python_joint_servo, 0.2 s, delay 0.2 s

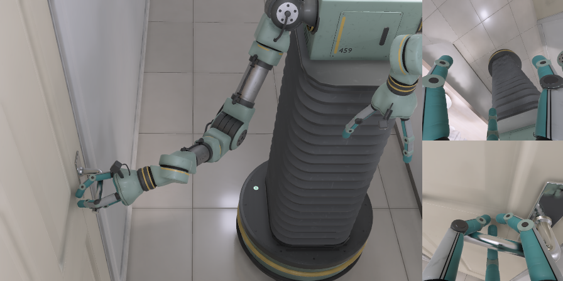R joints 29 21 29 82 114 68 -36, 498 -732 1003, 23 -94 -24, -89 -10 -44, 12, tips 0 -13 147, 14 8 148, -11 6 146. L joints 115 8 -88 86 -106 120 -51, 452 -29 1208, 0 0 -100, 0 -100 0, 142, tips 0 82 147, 71 -41 147, -71 -41 147. Torso joints 421. Camera 1314 -465 2186, -65 3 -76, 2 100 3
right.servo_j([0.500, 0.364, 0.511, 1.431, 1.982, 1.180, -0.631])
right.gripper.move(0.012)
right.move_thumb(0.000, -0.013, 0.147)
right.move_index(0.014, 0.008, 0.148)
right.move_middle(-0.011, 0.006, 0.146)
left.servo_j([2.005, 0.140, -1.535, 1.501, -1.858, 2.086, -0.884])
left.gripper.move(0.142)
left.move_thumb(0.000, 0.082, 0.147)
left.move_index(0.071, -0.041, 0.147)
left.move_middle(-0.071, -0.041, 0.147)
torso.move(0.421)

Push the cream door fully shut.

right.servo_j([0.497, 0.362, 0.534, 1.458, 2.018, 1.114, -0.484])
right.gripper.move(0.018)
right.move_thumb(0.000, -0.012, 0.146)
right.move_index(0.023, 0.008, 0.151)
right.move_middle(-0.012, 0.007, 0.147)
left.servo_j([2.005, 0.139, -1.535, 1.501, -1.858, 2.086, -0.883])
